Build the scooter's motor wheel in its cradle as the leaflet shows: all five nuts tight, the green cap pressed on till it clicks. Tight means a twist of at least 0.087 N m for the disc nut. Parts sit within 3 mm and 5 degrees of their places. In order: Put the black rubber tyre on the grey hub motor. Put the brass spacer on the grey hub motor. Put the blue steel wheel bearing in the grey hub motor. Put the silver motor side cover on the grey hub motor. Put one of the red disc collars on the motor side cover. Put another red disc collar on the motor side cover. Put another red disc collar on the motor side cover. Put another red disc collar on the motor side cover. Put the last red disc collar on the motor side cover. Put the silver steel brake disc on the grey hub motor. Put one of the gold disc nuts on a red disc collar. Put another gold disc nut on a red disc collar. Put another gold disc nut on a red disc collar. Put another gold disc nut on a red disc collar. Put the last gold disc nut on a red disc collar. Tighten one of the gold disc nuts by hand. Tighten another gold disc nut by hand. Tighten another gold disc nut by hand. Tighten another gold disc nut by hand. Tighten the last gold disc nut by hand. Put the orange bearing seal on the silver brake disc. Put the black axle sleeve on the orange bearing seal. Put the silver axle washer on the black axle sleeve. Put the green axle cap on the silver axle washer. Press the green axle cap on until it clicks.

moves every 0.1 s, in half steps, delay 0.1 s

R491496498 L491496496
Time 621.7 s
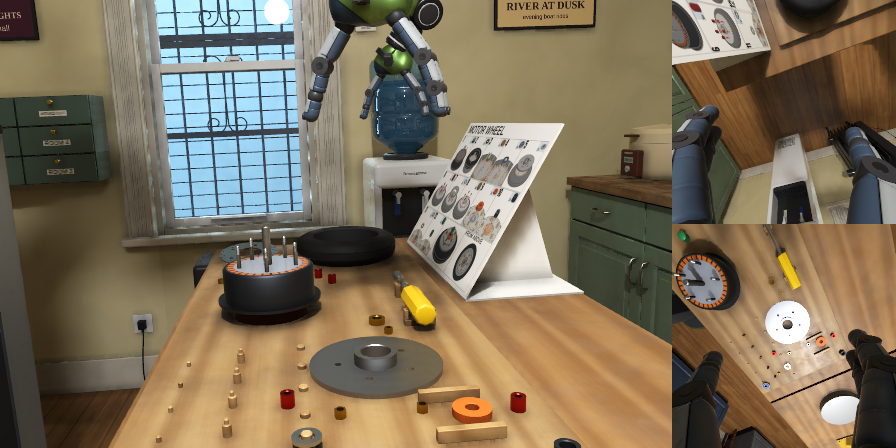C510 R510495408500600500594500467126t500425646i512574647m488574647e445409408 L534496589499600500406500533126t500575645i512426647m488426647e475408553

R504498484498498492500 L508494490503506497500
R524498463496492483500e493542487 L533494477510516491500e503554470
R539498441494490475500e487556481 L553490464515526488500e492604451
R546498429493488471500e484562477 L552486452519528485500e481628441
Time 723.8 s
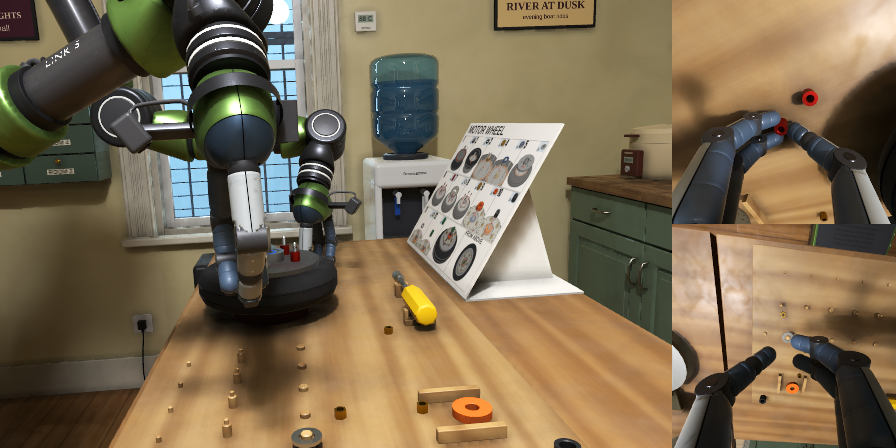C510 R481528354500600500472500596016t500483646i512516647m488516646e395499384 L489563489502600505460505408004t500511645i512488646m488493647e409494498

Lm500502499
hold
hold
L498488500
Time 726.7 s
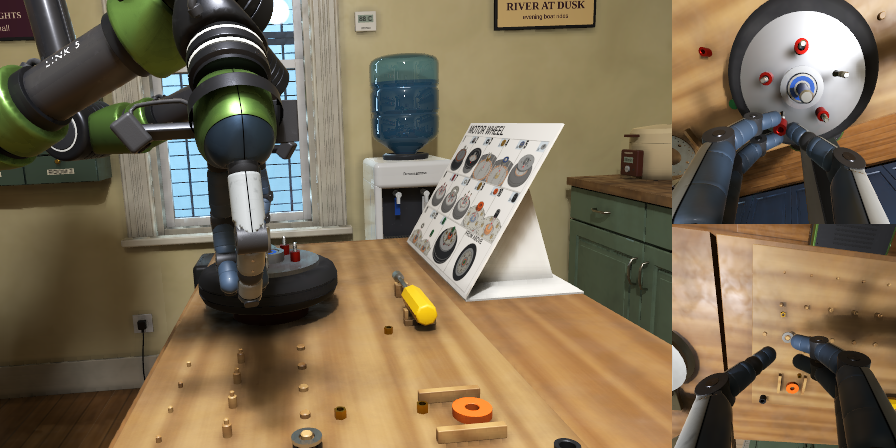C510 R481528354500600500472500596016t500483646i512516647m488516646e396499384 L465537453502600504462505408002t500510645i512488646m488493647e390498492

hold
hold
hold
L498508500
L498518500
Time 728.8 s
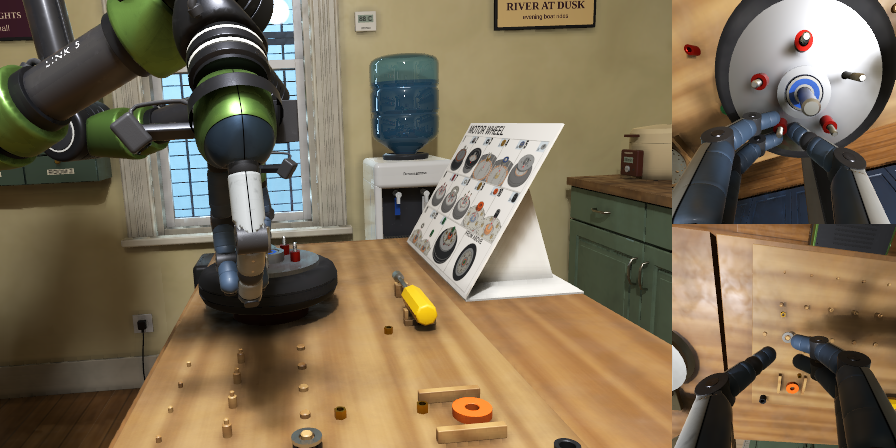C510 R481528354500600500472500596016t500483646i512516647m488516646e396499384 L465543453502600504462505408006t500512645i512486646m488491646e389499492

Lt500506500i500496500
Lt500505501i500499500m500496500
L498486500t500504501i500501500
L498464500
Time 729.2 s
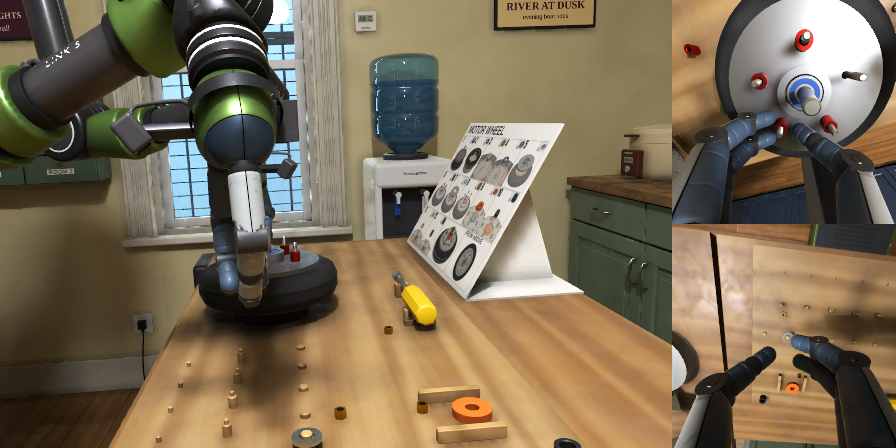C510 R481528354500600500472500596016t500483646i512516647m488516646e396499384 L465543453502600504462505408016t500517645i512483646m488485646e389499492

L500448502500508500500t500501500
L503444505500520500500t500499500
L506456509499530494500t500498500
L509470512496534484500
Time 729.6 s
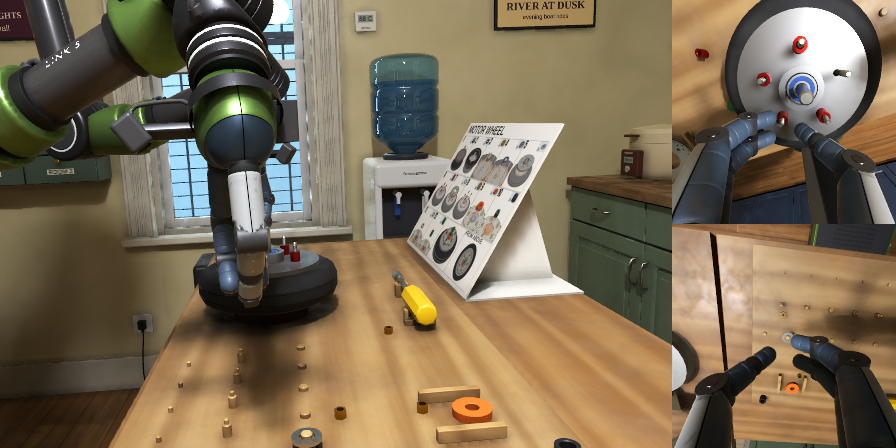C510 R481528354500600500472500596016t500483646i512516647m488516646e396499384 L466536454502600504457505410017t500519645i512484646m488484646e392498492

L508486515496536474500
L508494516494538468500
L509498518497540466500
L511500518500540467500
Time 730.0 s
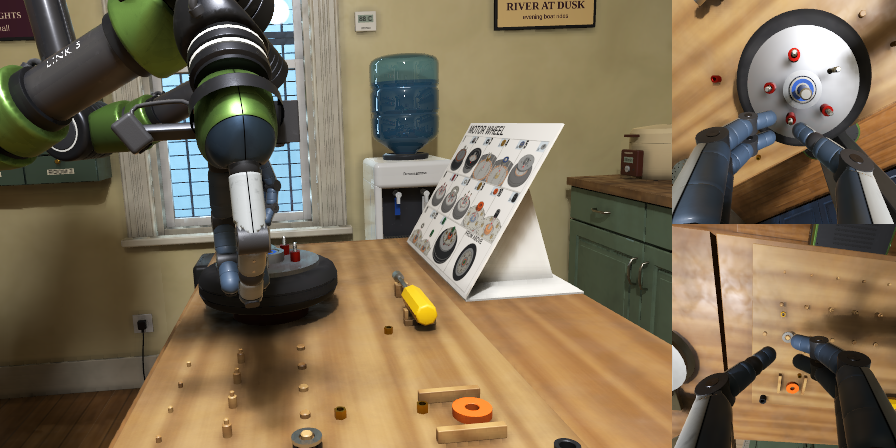C510 R482528354500600500472500596016t500483646i512516647m488516646e395499384 L468533456516599500440510420016t500517645i512484646m488484646e388499493

L513502517502540468500
L513506517505540470500
L513506519507542469500
L513506519509542471500
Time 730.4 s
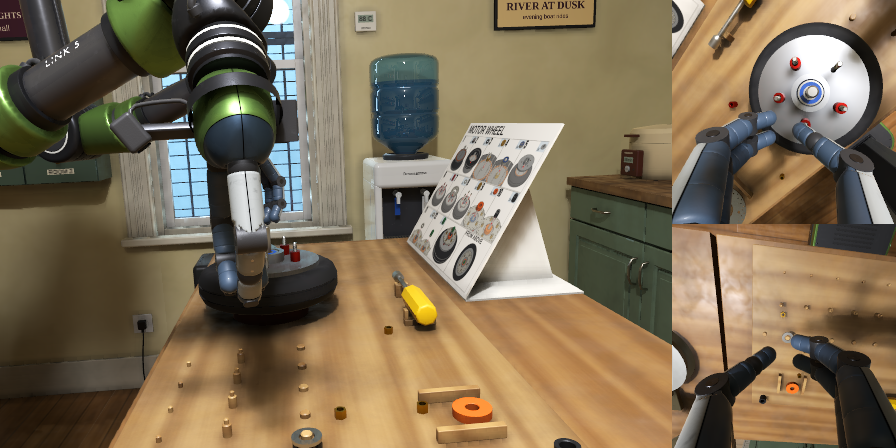C510 R481528354500600500472500596016t500483646i512516647m488516646e396499384 L471534458533594495426522436016t500517645i512484646m488484646e384499494

L513506519512542472500
L515508519513542476500
L515508519515542478500
L516508521517544479500
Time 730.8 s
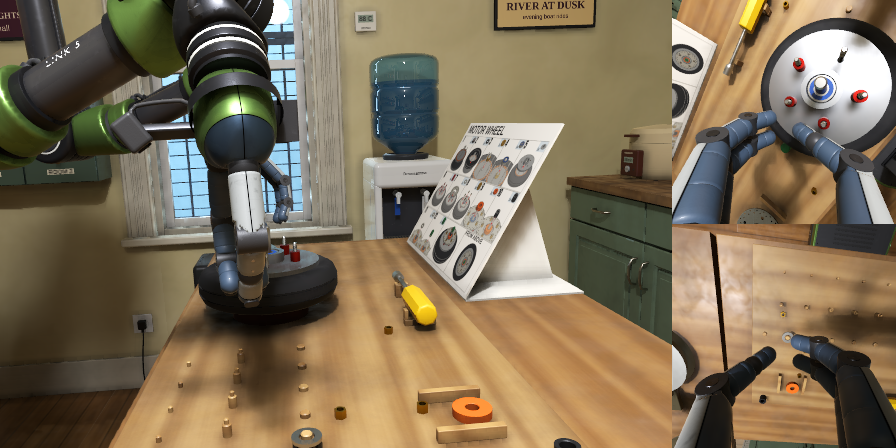C510 R481528354500600500472500596016t500483646i512516647m488516646e396499384 L474535461545589491418537457016t500517645i512484646m488484646e381499495

L516510521519544479500
L516510521522544480500
L517510518522542482500
L517510518523542486500
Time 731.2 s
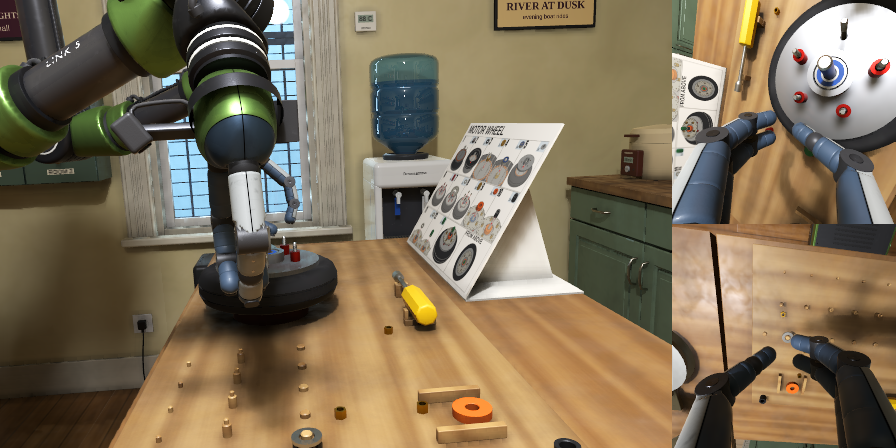C510 R482528354500600500472500596016t500483646i512516647m488516646e396499384 L477537464553584488416550482016t500517645i512484646m488484646e380499495

L517510518524542490500
L518510520527544491500
L518510520527544493500
L518510520528544495500
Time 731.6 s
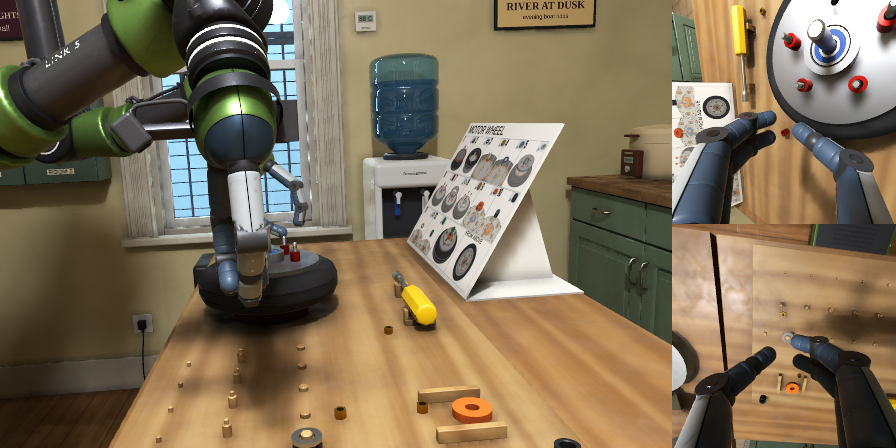C510 R481528354500600500472500596016t500483646i512516647m488516646e396499384 L480538467555582486418556510016t500517645i512484646m488484646e382499495

L517510518527542499500
L519510518527542501500
L519512518528542505500
L519510518527544508500
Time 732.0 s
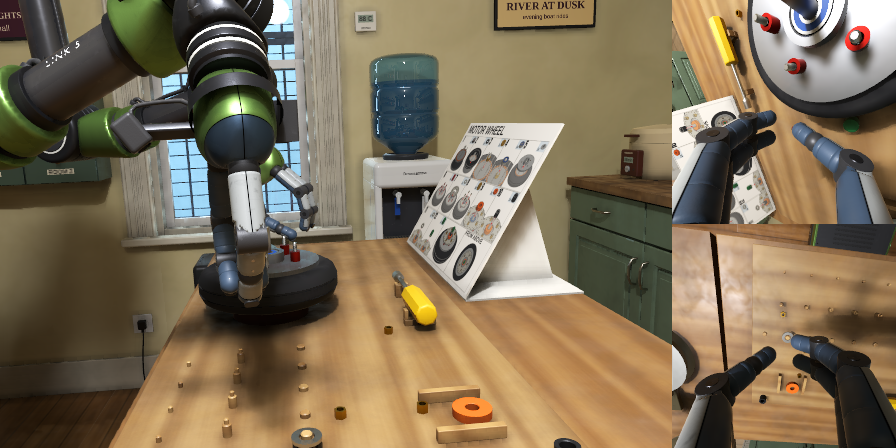C510 R481528354500600500472500596016t500483646i512516647m488516646e396499384 L483540470552584485424553538016t500517645i512484646m488484646e386499494

L517510518527544510500
L517510518526544512500
L517510518524542513500
L517510516522542515500
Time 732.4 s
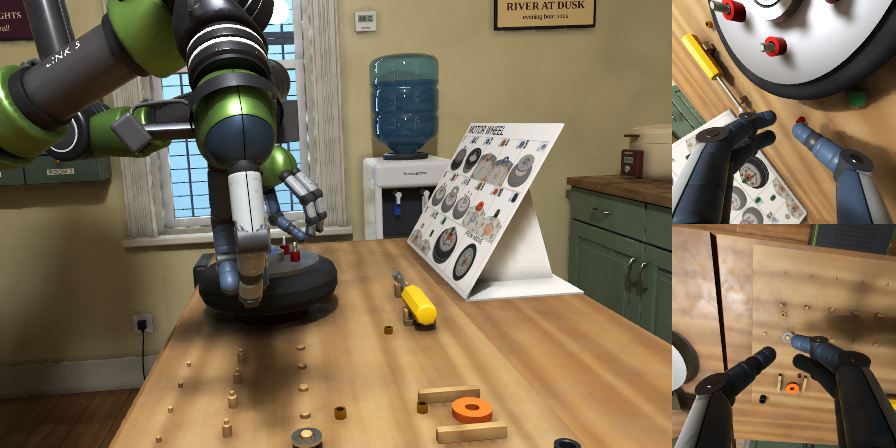C510 R482528354500600500472500596016t500483646i512516647m488516646e396499384 L486542473543589486434542563016t500517645i512484646m488484646e392498492

L517512516521542519500
L516512515522542521500
L516510515520540524500
L516510515519538526500
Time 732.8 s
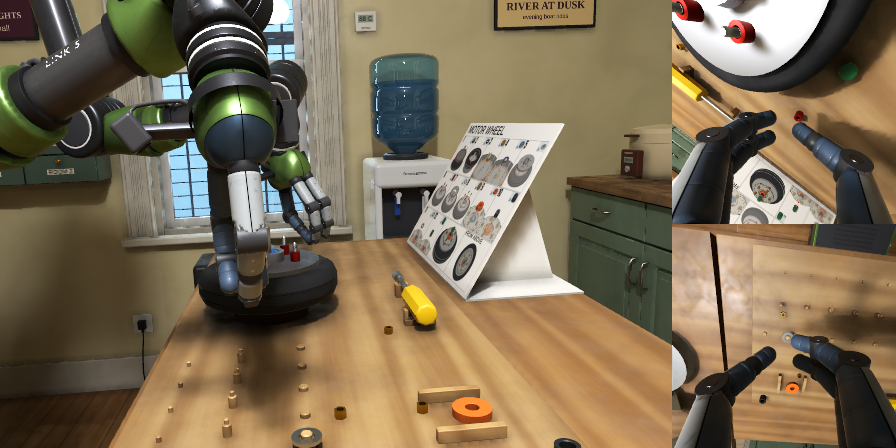C510 R481528354500600500472500596016t500483646i512516647m488516646e395499384 L489545476530595488448527581016t500517645i512484646m488484646e399497490

L516510513516538529500
L514510513514536531500
L514510513512536532500
L514512513511538528500
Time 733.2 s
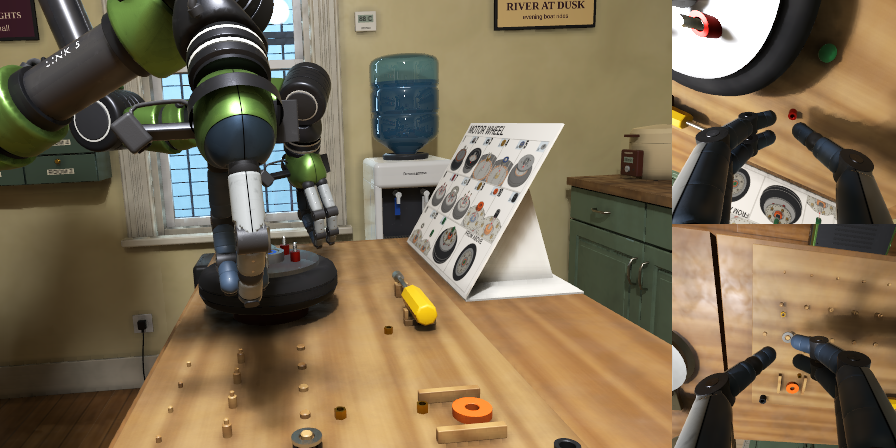C510 R482528354500600500472500596016t500483646i512516647m488516646e395499384 L491547478512599492464512593016t500517645i512484646m488484646e409494488

L514514513507542521500
L514516513504546509500
L510520514500548502500
L509522510500550498500
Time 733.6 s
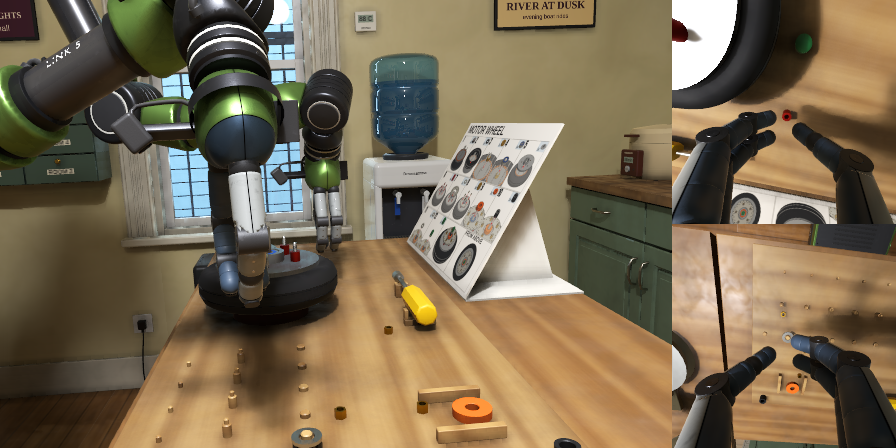C510 R482528354500600500472500596016t500483646i512516647m488516646e395499384 L494549480499600495486505599016t500517645i512484646m488484646e412492487

L504520509500542498500
L501512506500526498500
L501504504500512498500
L500500500
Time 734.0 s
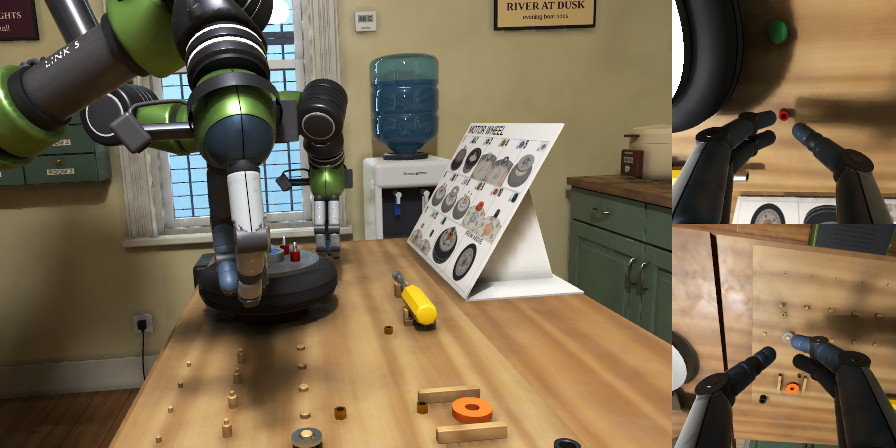C510 R481528354500600500472500596016t500483646i512516647m488516646e395499384 L495552481499600495507505600016t500517645i512484646m488484646e410493488

hold
hold
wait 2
L499510502500512500500t500503500i500497500m500497500
L500520502500526500500
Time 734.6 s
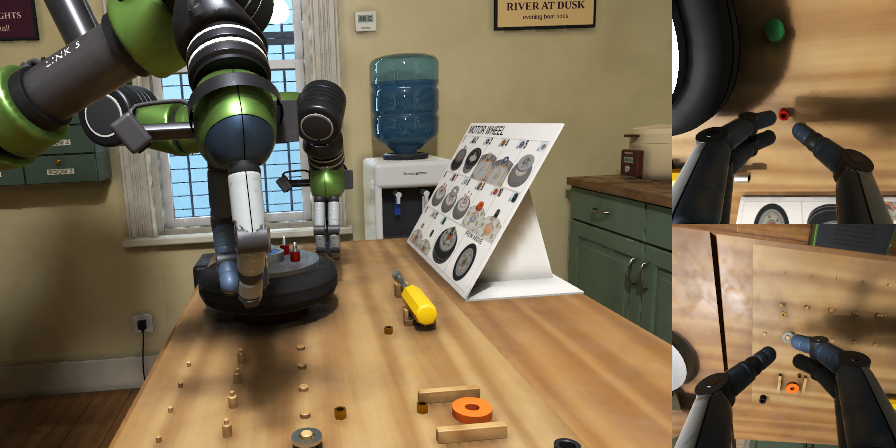C510 R481528354500600500472500596016t500483646i512516647m488516646e395499384 L495552481499600495508505600016t500517645i512484646m488484646e410493488

L500530502500536500500
L500532500500538498500
L498534500500532498500
L498534500500524498500
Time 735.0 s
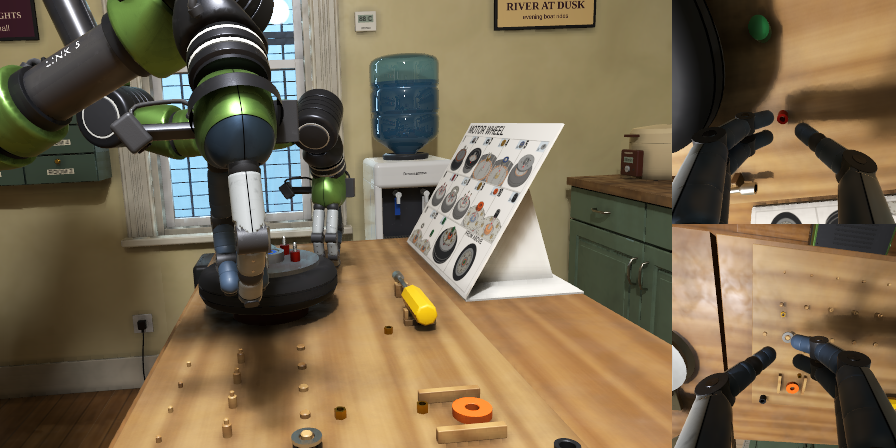C510 R482528354500600500472500596016t500483646i512516647m488516646e395499384 L495557481498600495527505596022t500520646i512481646m488482646e408494488

L498530500
L498524500
L498516500
hold
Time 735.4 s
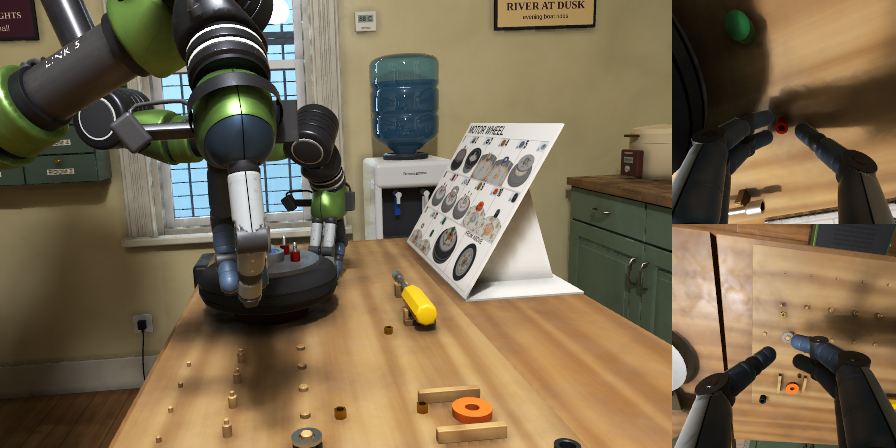C510 R481528354500600500472500596016t500483646i512516647m488516646e395499384 L495562481498600495534505594022t500520646i512481646m488482646e407494488

hold
hold
Lt500496500i500504500m500503500
Lt500495500m500504500
L498502500i500504500
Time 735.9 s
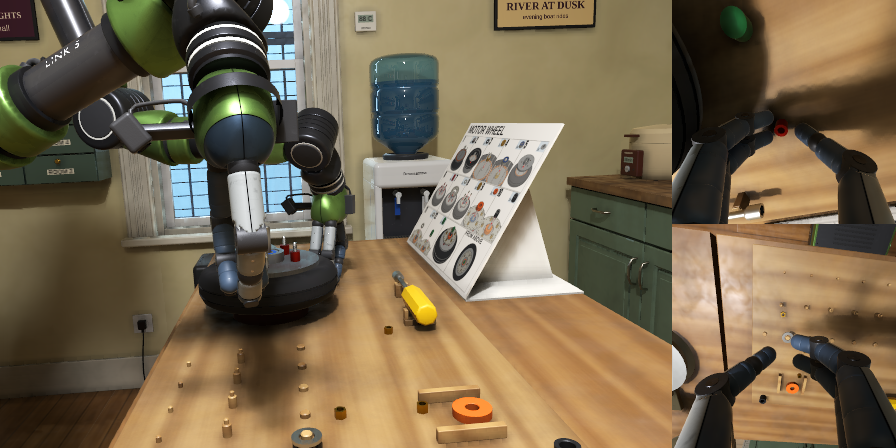C510 R481528354500600500472500596016t500483646i512516647m488516646e395499384 L495563481498600495534505594019t500518645i512482646m488483646e407494488

Lt500495500i500505500m500504500
Lt500495500m500504500
Li500505500m500504500
Lt500495500i500505500m500504500
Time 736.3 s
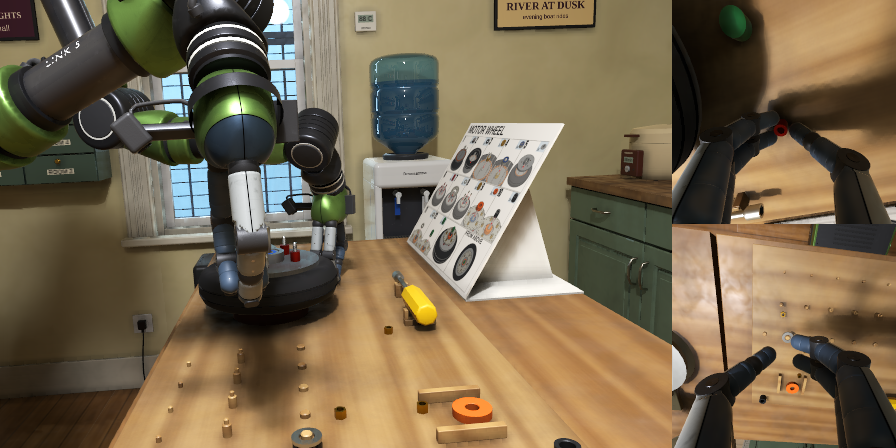C510 R481528354500600500472500596016t500483646i512516647m488516646e395499384 L495563481498600495534505594008t500513645i512488646m488487646e407494488

Lt500498500i500505500m500504500
Lt500501500i500505500m500505500
Li500506500m500505500
Lm500506500
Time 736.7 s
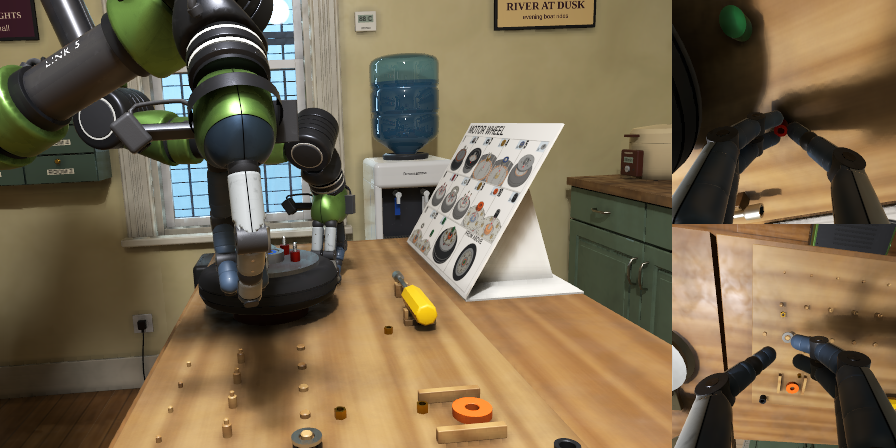C510 R481528354500600500472500596016t500483646i512516647m488516646e395499384 L495563481498600495534505594004t500512645i512492647m488491647e407494488

Lt500497499i500503498m500502499
Lt500495499i500503498m500502498
hold
hold
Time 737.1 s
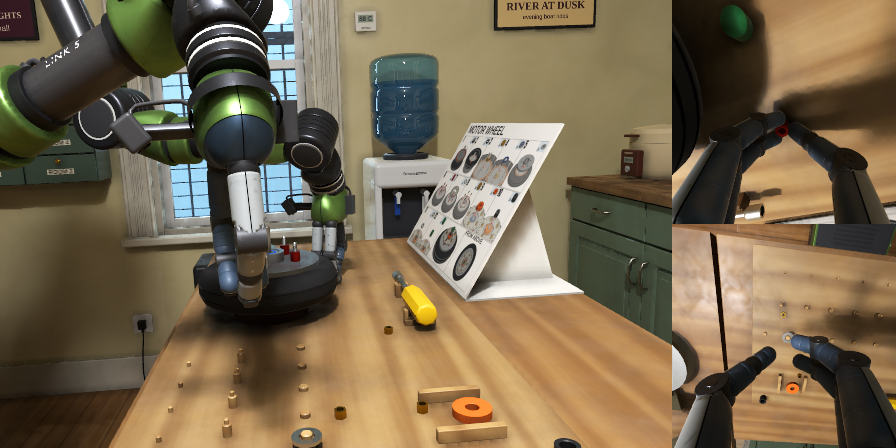C510 R481528354500600500472500596016t500483646i512516647m488516646e395499384 L496563481498600495534505594003t500512645i512492647m488491647e407494488

L496488501
L496470499500502500500
L494440491500510500500
L489416482500520500500
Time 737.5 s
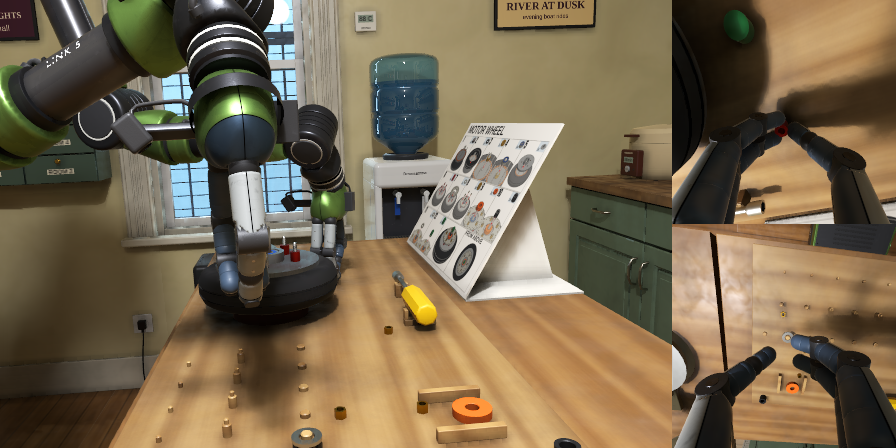C510 R482528354500600500472500596016t500483646i512516647m488516646e395499384 L495559481498600495535505593003t500512646i512492647m488491647e406494489

L480400460500532500500
L468394438500540500500
L458398414500542500500
L450408399500544500500
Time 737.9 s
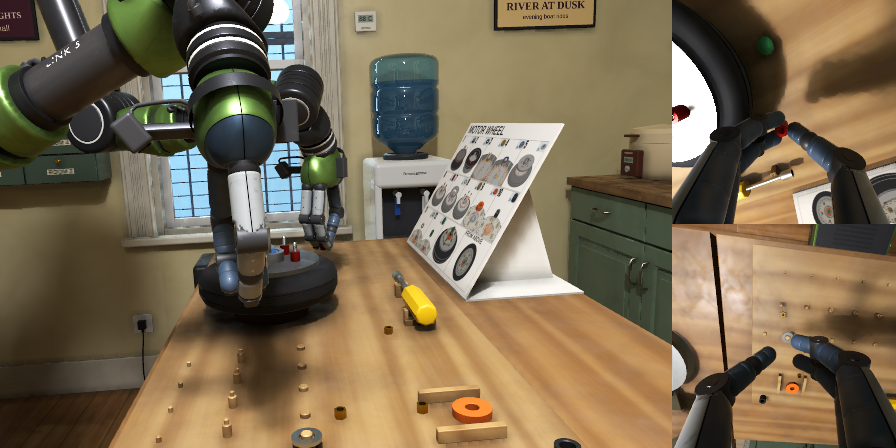C510 R481528354500600500472500596016t500483646i512516647m488516646e395499384 L491543472498600496553505585003t500512646i512492647m488491647e402496488

L447422388500544500500
L443434382500544500500
L440450377499544502500
L440464377499544502500
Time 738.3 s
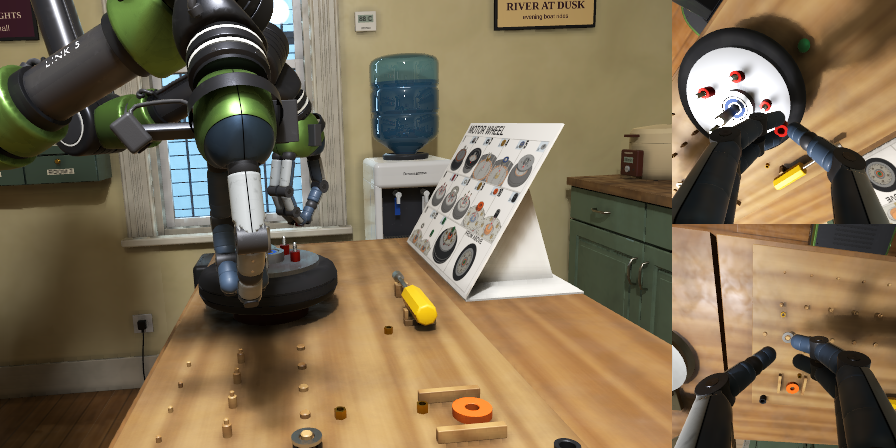C510 R481528354500600500472500596016t500483646i512516647m488516646e395499384 L482531453497600497572504569003t500512646i512492647m488491647e398496484

L448486392499538502500
L458506414498532500500
L472522445498522500500
L482528471498514500500
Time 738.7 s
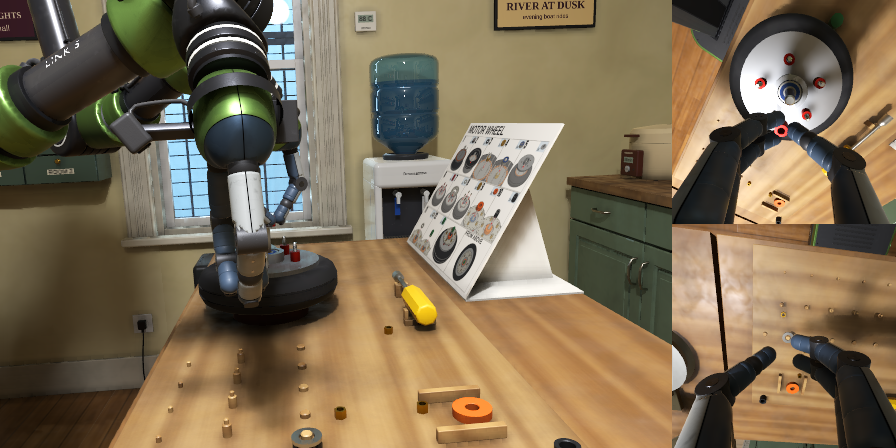C510 R481528354500600500472500596016t500483646i512516647m488516646e396499384 L475531438496600498584505554003t500511646i512492647m488491647e397496481

L491522490498508500500
hold
L498504500
hold
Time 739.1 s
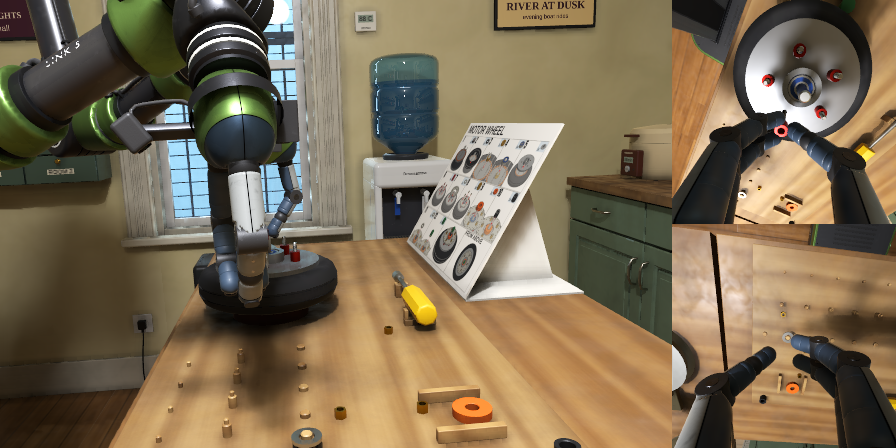C510 R482528354500600500472500596016t500483646i512516647m488516646e396499384 L474533436496600497586505551003t500511646i512492647m488491647e396496481

hold
hold
L498506500
L500514502
L500516502
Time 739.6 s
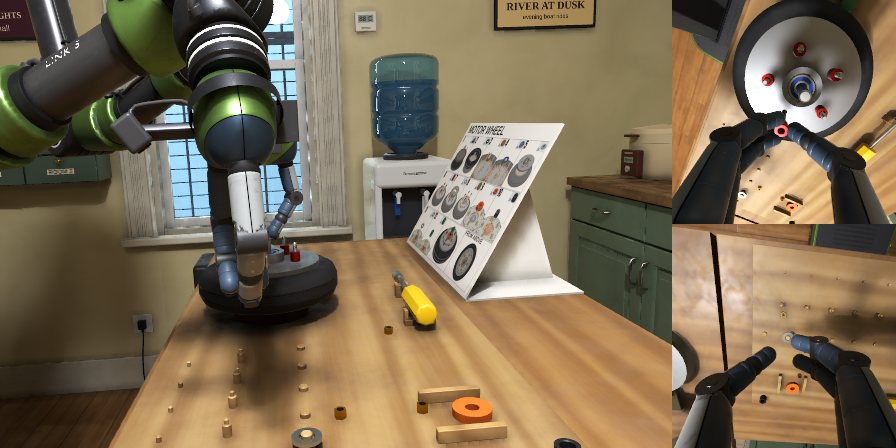C510 R481528354500600500472500596016t500483646i512516647m488516646e396499384 L475534436496600497586505551003t500511646i512492647m488491647e396496481

L499516502
L498512500
L498510500
L498506500
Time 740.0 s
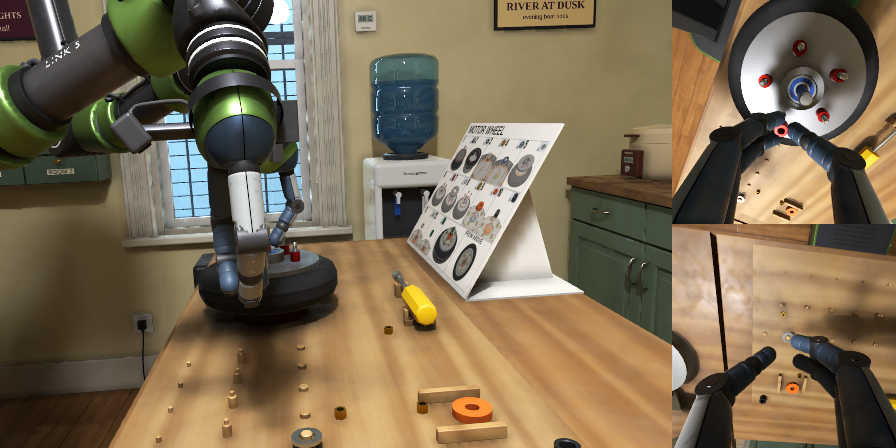C510 R482528354500600500472500596016t500483646i512516647m488516646e396499384 L475537436496600497586505551003t500511646i512492647m488491647e395496482

hold
hold
hold
L498508500
L498518500
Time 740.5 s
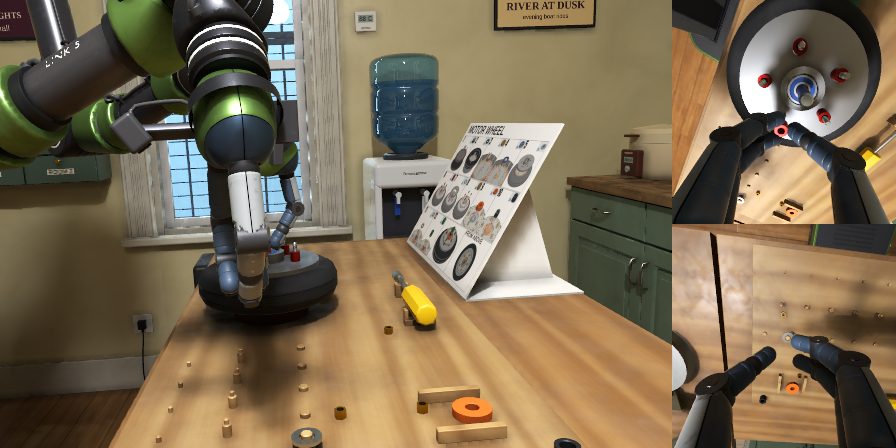C510 R482528354500600500472500596016t500483646i512516647m488516646e396499384 L475537436496600497586505551003t500511646i512492647m488491647e395496482

L498526500
L498528500
L498524500
L498518500
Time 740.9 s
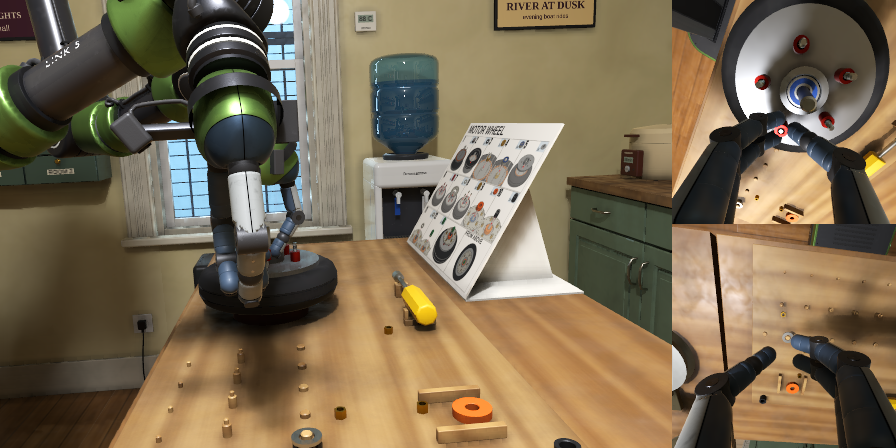C510 R482528354500600500472500596016t500483646i512516647m488516646e396499384 L475542436495600497586505551003t500511646i512492647m488491647e395497482

hold
hold
Lt500497499
hold
hold
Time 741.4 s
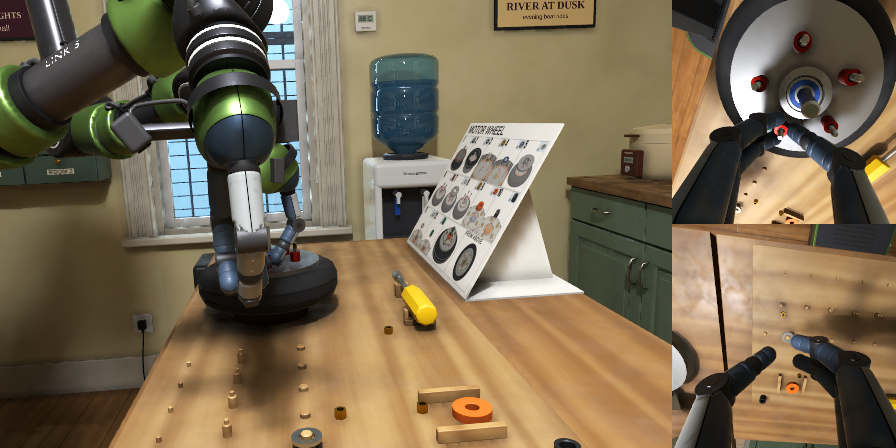C510 R481528354500600500472500596016t500483646i512516647m488516646e396499384 L475543436496600497586505551002t500511646i512492647m488491647e395497482

Li500502499m500502499
Lt500501499i500498499m500498499
Lt500505500i500493500m500494500
Lt500506500i500492500m500494500
Li500493500m500494501
